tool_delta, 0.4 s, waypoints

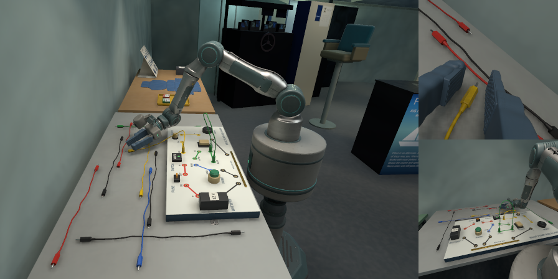R -338 588 1112, -73 37 -58, -66 -12 75, 30. Base. Camera 629, 3 44 90, 100 -7 0

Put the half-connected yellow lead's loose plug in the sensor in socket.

R499498501500500500500 B500500500
